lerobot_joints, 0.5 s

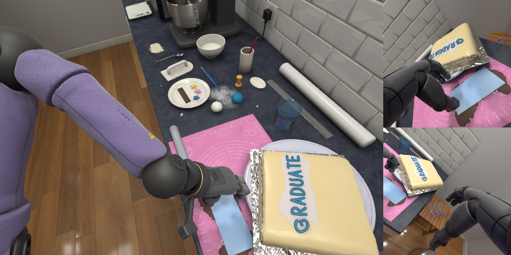R joints 126 12 -83 112 83 -98 99, 414 11 226, 0 0 -100, 100 0 0, 83, tips 17 -11 104, 26 92 107, 7 92 107. L joints -24 134 28 130 69 -46 85, 477 255 97, -1 0 -100, -100 0 1, 46, tips 17 -9 106, 26 -71 106, 7 -71 106. Torso joints 294. Camera 411 131 566, 11 59 -80, 94 -32 -11
{"right_j1.pos": 125.5, "right_j2.pos": 12.4, "right_j3.pos": -82.8, "right_j4.pos": 112.4, "right_j5.pos": 83.2, "right_j6.pos": -98.3, "right_j7.pos": 99.0, "right_grip.pos": 100, "right_thumb_x.pos": 16.7, "right_thumb_y.pos": -10.8, "right_thumb_z.pos": 104.2, "right_index_x.pos": 26.3, "right_index_y.pos": 91.7, "right_index_z.pos": 106.6, "right_middle_x.pos": 7.2, "right_middle_y.pos": 91.7, "right_middle_z.pos": 106.6, "left_j1.pos": -24.1, "left_j2.pos": 134.4, "left_j3.pos": 28.2, "left_j4.pos": 130.2, "left_j5.pos": 68.9, "left_j6.pos": -45.5, "left_j7.pos": 84.9, "left_grip.pos": 56, "left_thumb_x.pos": 17.0, "left_thumb_y.pos": -9.5, "left_thumb_z.pos": 105.7, "left_index_x.pos": 26.3, "left_index_y.pos": -71.5, "left_index_z.pos": 106.4, "left_middle_x.pos": 7.2, "left_middle_y.pos": -71.5, "left_middle_z.pos": 106.4, "t1.pos": 294.3}

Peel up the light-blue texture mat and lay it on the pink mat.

{"right_j1.pos": 125.5, "right_j2.pos": 12.4, "right_j3.pos": -82.8, "right_j4.pos": 112.3, "right_j5.pos": 83.3, "right_j6.pos": -98.3, "right_j7.pos": 98.9, "right_grip.pos": 100, "right_thumb_x.pos": 16.7, "right_thumb_y.pos": -10.8, "right_thumb_z.pos": 104.2, "right_index_x.pos": 26.3, "right_index_y.pos": 91.7, "right_index_z.pos": 106.6, "right_middle_x.pos": 7.2, "right_middle_y.pos": 91.7, "right_middle_z.pos": 106.6, "left_j1.pos": -28.0, "left_j2.pos": 134.1, "left_j3.pos": 28.1, "left_j4.pos": 130.8, "left_j5.pos": 62.6, "left_j6.pos": -45.5, "left_j7.pos": 89.3, "left_grip.pos": 57, "left_thumb_x.pos": 17.0, "left_thumb_y.pos": -9.3, "left_thumb_z.pos": 105.9, "left_index_x.pos": 26.3, "left_index_y.pos": -71.5, "left_index_z.pos": 106.5, "left_middle_x.pos": 7.2, "left_middle_y.pos": -71.5, "left_middle_z.pos": 106.5, "t1.pos": 294.2}
